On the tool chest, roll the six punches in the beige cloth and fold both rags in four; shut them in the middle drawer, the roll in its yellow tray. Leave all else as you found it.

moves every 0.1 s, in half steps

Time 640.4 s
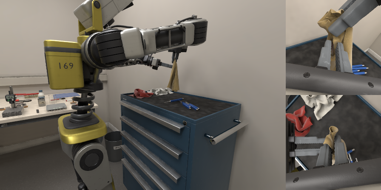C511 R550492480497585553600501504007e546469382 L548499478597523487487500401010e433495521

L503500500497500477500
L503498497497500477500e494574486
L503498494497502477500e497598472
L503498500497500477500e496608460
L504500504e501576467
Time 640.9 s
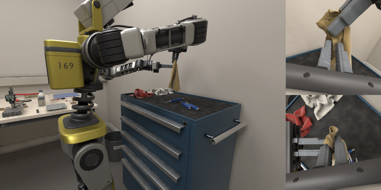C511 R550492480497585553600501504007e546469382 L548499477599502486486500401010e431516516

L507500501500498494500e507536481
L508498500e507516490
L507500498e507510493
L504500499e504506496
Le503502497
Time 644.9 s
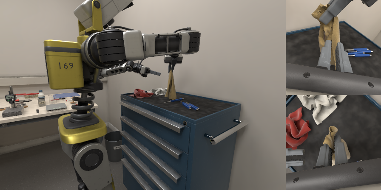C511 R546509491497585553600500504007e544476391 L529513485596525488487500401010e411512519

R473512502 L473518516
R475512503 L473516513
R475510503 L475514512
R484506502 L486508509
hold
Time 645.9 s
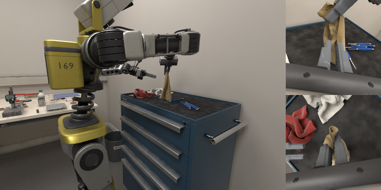C511 R540512491497585553600501504007e544477391 L522517488596525488487500401010e402509519

hold
hold
hold
hold
hold
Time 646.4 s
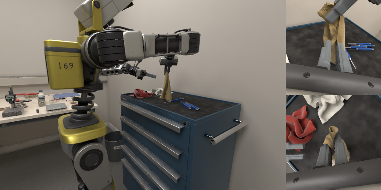C511 R540512491497585553600501504007e544477391 L522517488596525488487500401010e402509519

hold
hold
hold
hold
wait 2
R500498500
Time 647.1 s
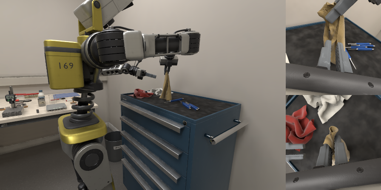C511 R540512491497585553600501504007e544477391 L522517488596525488487500401010e402509519

R510486498
R521474498
R527468495
R527470495
R527468495
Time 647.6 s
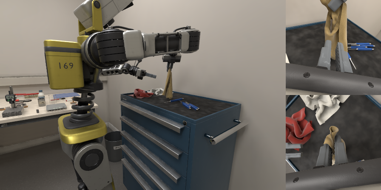C511 R545506490497585553600501504007e543475391 L522517488596525488487500401010e402509519

R523466497
R511458500
R499448501
R493442502
R492442500499500499500
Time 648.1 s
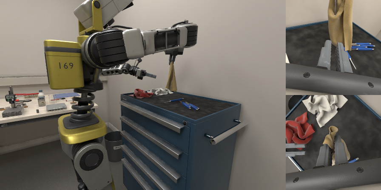C511 R548494490497585553600501504007e541469393 L522517488596525488487500401010e402509519

R492442500
R490442502
R490442502
R493442502
R493442502
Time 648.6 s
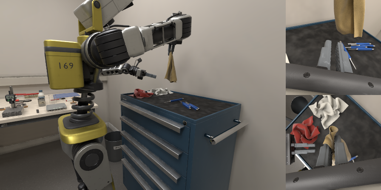C511 R545478491498585553600500504007e535460397 L523517488596525488487500401010e402509519

R492446500
R494468500
hold
hold
hold
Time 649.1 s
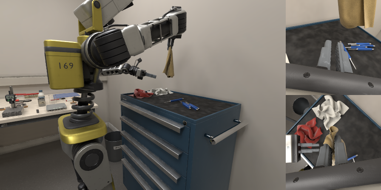C511 R544471491498585553600500504007e532456399 L523517488596525488487500401010e402509519

hold
R500498500
hold
hold
hold
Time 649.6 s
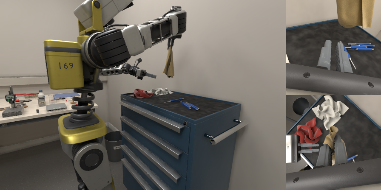C511 R544471491498585553600500504007e532456399 L522517488596525488487500401010e402509519

hold
hold
hold
hold
hold
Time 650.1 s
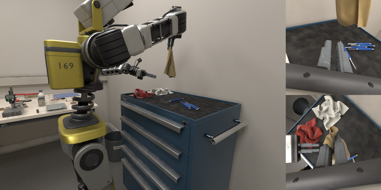C511 R544471491498585553600500504007e532456399 L522517488596525488487500401010e402509519

hold
hold
hold
hold
hold
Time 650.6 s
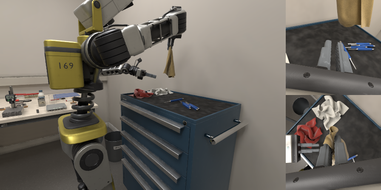C511 R544471491498585553600500504007e532456399 L522517488596525488487500401010e402509519

hold
hold
hold
hold
hold
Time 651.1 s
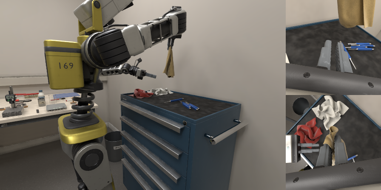C511 R544471491498585553600500504007e532456399 L522517488596525488487500401010e402509519

hold
hold
hold
hold
hold
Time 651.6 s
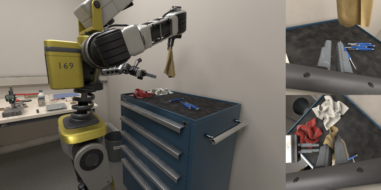C511 R544471491498585553600500504007e532456399 L522517488596525488487500401010e402509519

hold
hold
hold
hold
hold
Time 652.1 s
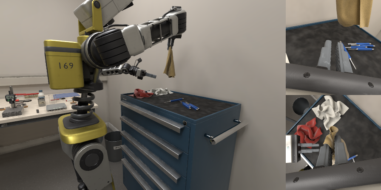C511 R544471491498585553600500504007e532456399 L522517488596525488487500401010e402509519

hold
hold
hold
hold
hold
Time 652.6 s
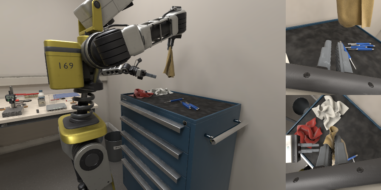C511 R544471491498585553600500504007e532456399 L522517488596525488487500401010e402509519

hold
hold
hold
hold
hold
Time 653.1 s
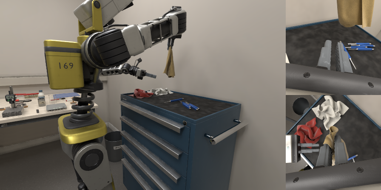C511 R544471491498585553600500504007e532456399 L522517488596525488487500401010e402509519

hold
hold
hold
hold
hold
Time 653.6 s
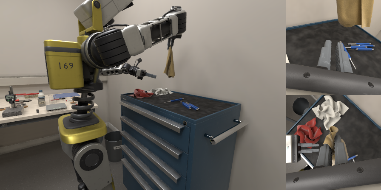C511 R544471491498585553600500504007e532456399 L522517488596525488487500401010e402509519

R499500499500498500500 L501498499499502501508
R497500500500492500500 L506492491493504504500
R494500503500484500500 L510484484487506504500
R492500506500480500500 L511482480482508505500
R490500504500480500500 L511480480482508505500
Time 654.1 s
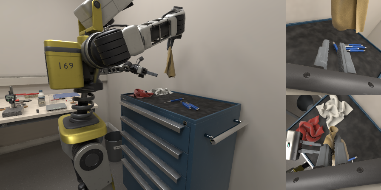C511 R543471491491585552599500516007e531457400 L525513485594527480482489402018e405507520

R492500503500482500500 L512480479482508505500
R493498504501482499500 L512480479482508505500
R493500504501480499500 L512480481483508506500
R492500503500480500500 L511480480483508506500
R492500503500480500500 L511480480482508505500
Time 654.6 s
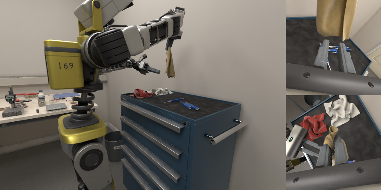C511 R541471492482585550594500533007e527457404 L528508479591527469476472407018e410505521

R492498503500480500500 L511482480482508505500
R493498504500482500500 L511480480485508505500
R492498503500484500500e440486545 L510482481485508505500
R494500500500488500500e444490535 L507488487489506503500
R496500499
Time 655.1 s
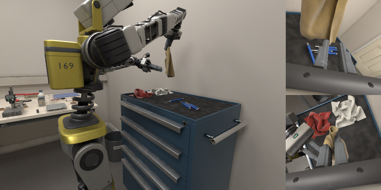C511 R539471493475585547589500546007e516455413 L530504475588526460472459413018e416504522

hold
hold
hold
hold
hold
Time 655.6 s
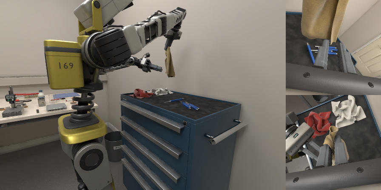C511 R539471493476585547589500546007e515455414 L530504475588526460472459413018e416504522

hold
hold
hold
hold
hold
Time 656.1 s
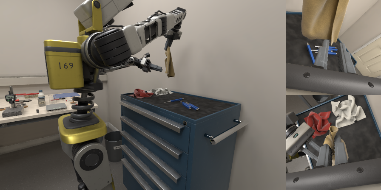C511 R539471493476585547589500546007e515455414 L530504475588526460472459413018e416504522

hold
hold
hold
hold
hold
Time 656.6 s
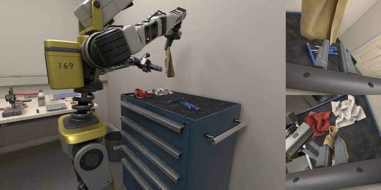C511 R539471493476585547589500546007e515455414 L530504475588526460472459413018e416504522

hold
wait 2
L511504494
L521508490
L528510488
L527510490
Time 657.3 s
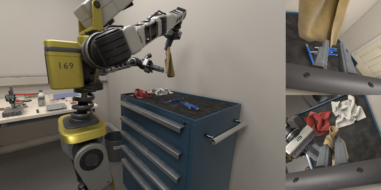C511 R539471493476585547589500546007e515455414 L534505473588526460472459413018e420505521

L525510488
L524510490
L515506493
hold
hold
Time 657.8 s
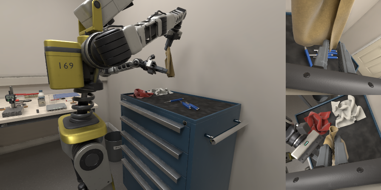C511 R539471493476585547589500546007e515455414 L539507471588526460472459413018e425507520

hold
hold
hold
L500500500500500500481
hold
hold
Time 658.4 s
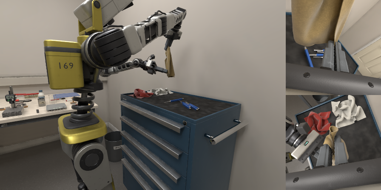C511 R539471493476585547589500546007e515455414 L539507471588526460472459413002e425507520

hold
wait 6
R500514503e538514481 L487506493500498506500
R501528504e562526468 L476510485502496513500
R501534501 L473514482503496517500
R499532501 L471512484503496517500
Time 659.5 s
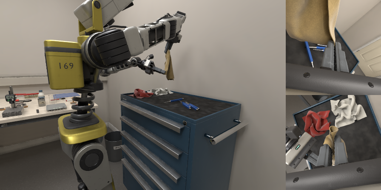C511 R539476494476585547589500546007e524459409 L534509468586534462478458412002e424507520

R497532503 L469512484500496517500
R499532504 L471510484502496516500
R501532504 L476508485502498516500
R501534504 L480506486502498516500
R500534506 L480504486502498518500
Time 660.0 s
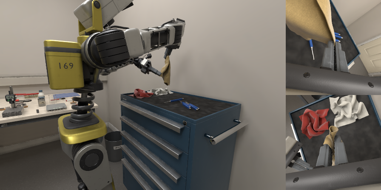C511 R539486495476585547589500546007e530465406 L527512464581547465487457411002e424505521

R500534506 L480502489503496517500
R501534504 L480502489502496516500
R501534504 L480502489502496516500
R500536506 L480494492503496520500
R500538508 L483486495503496523500
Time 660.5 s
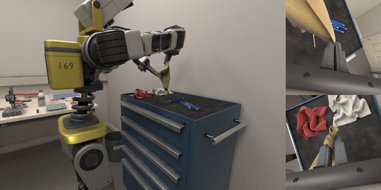C511 R539495497476585547589500546007e533470405 L522511462573561470497458409002e427500521

R502540507 L486482495502496524500
R502540507 L487480496502494524500
R500534506 L490476499503494525500
R497530506 L494470503503494525500
R496528504 L496466504502496524500
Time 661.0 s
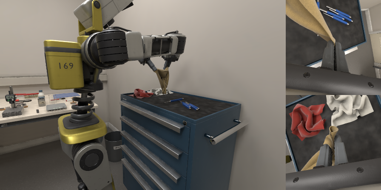C511 R539505499476585547589500546007e534476405 L519504462558577474511461409002e437491520

R496526504 L496468504503496523500
R497516503 L499480501
L500494500501498504500
hold
hold
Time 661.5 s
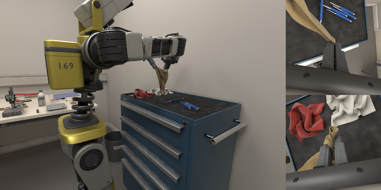C511 R539508499476585547589500546007e534478405 L519501462552582476516463408002e441486519

hold
hold
hold
hold
hold
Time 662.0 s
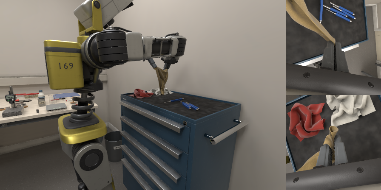C511 R539508499476585547589500546007e534478405 L519501462552582476516463408002e441486519

hold
hold
hold
R500502500 L500502500
R500514500 L500514500
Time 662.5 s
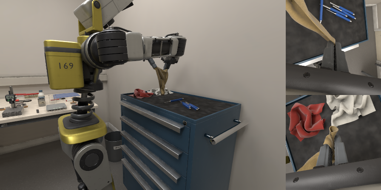C511 R539508499476585547589500546007e534478405 L519502462552582476516463408002e441486519

R501530499 L500528500
R501538499 L500536500
R500534500 L500536500
R500520500 L500522500
hold
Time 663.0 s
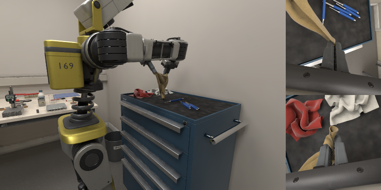C511 R539516499476585547589500546007e536482404 L519509462552582476516463408002e440491519

hold
hold
hold
hold
hold
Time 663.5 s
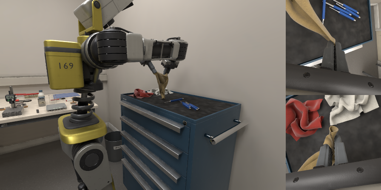C511 R539516499476585547589500546007e536482404 L519509462552582476516463408002e440491519

hold
hold
R500500500500500500523
hold
hold
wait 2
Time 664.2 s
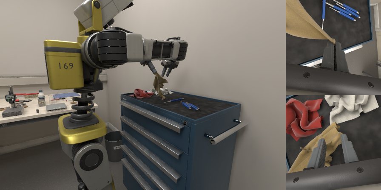C511 R539516499476585547589500546030e536482404 L519509462552582476516463408002e440490519

hold
R503496494
R507490484
R512484476
R512482473
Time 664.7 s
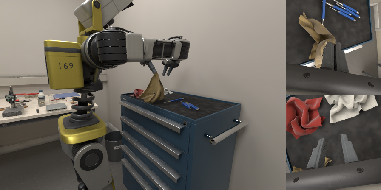C511 R540514496476585547589500546030e538481401 L519509462552582476516463408002e440491519

R512482473
R514482474
R521482467
R533484454
R543484444
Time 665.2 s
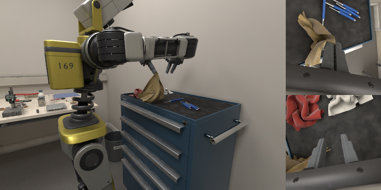C511 R546509487476585547589500546030e543480393 L519509462552582476516463408002e440491519

R546484441
R544486440
R543486441
R546486441
R546484441
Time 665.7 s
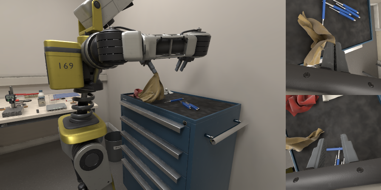C511 R558505471476585548589500546030e548480380 L519509462552582476516463408002e440491519

R543484441
R543484441
R535488456
R517496480
R503500497
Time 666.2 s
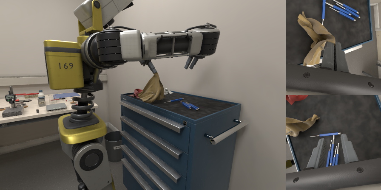C511 R568502458476584548589500546030e550479371 L519509462552582476516463408002e440491519

hold
hold
hold
hold
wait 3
R494506500506500503500 L504488507
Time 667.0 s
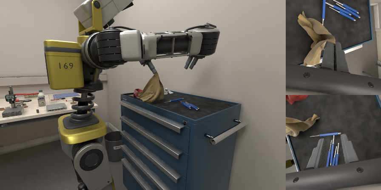C511 R567502458476585547589500546030e550479371 L519509462552582476516463408002e440490519

R486512500511500505500 L509474514501498501500
R483516500513500507500 L509468517503496503500
R483516500513500507500 L509470517503494503500
R484516502513500507500 L509470517
R483514500513500507500 L509470517501496501500
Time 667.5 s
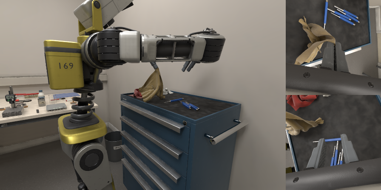C511 R563506459471577556589500546030e552485365 L521501466552583479519465408002e442486519

R483514500513500507500 L514474520501496501500
R483514500513500507500 L519480524501496501500
R484514502513500507500 L520482525
R483514500513500507500 L520482525503498500500
R483514500513498507500 L520482525504496501500
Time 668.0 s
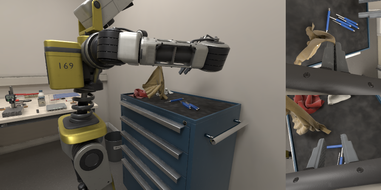C511 R559509459467568565589500545030e552492358 L526496472551584481522466409002e444483518

R483514500513498507500 L520482525
R483514500513500507500 L520482525501496501500
R483514500513500507500 L519480524
R483514500513500507500 L513466515501496501500
R483514500514500508500 L507452507
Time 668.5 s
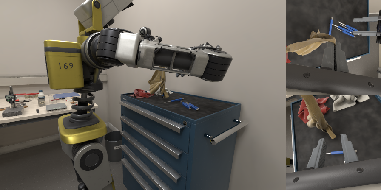C511 R554513459462558573589500546030e551499353 L531490478550585484525468409002e448479516

R484514499514500508500 L503444503503496500500
R484514499513500507500 L503444503
R483514500513500507500 L504444504501498501500
R483514500513500507500e493518482 L503446503503498503500
R484514499513500507500 L501444504503496503500
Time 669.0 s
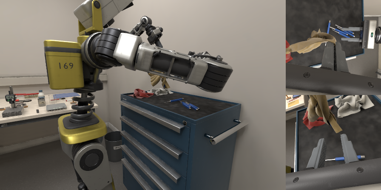C511 R550517459459545579589500546030e549506349 L532475479549586487528470409002e452469512

R484514499513500507500 L503444503501496501500
R483514500513500507500 L504446504501496501500
R484512499511500505500 L503450503
R490508499507500504500 L501468501
L500488500
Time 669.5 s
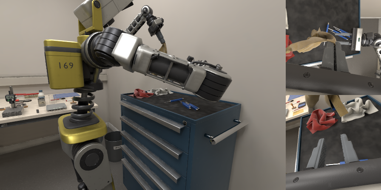C511 R546520459457535583589500546030e547512345 L532462480549587489530471409002e455461507

hold
hold
hold
hold
hold
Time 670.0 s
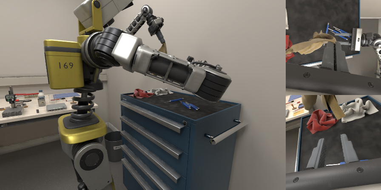C511 R546520459457534583589500546030e547512345 L532462480549587489530471409002e455461507

hold
hold
hold
hold
hold
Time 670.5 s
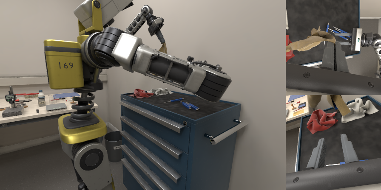C511 R546520459457534583589500546030e547512345 L532462480549587489530471409002e455461507

hold
hold
hold
hold
hold
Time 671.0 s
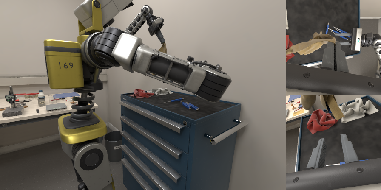C511 R546520459457534583589500546030e547512345 L532462480549587489530471409002e455461507

hold
hold
hold
hold
hold
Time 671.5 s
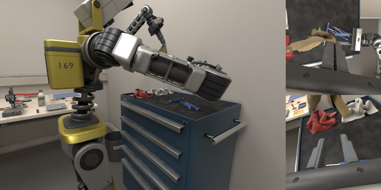C511 R546520459457534583589500546030e547512345 L532462480549587489530471409002e455461507

hold
hold
hold
hold
hold
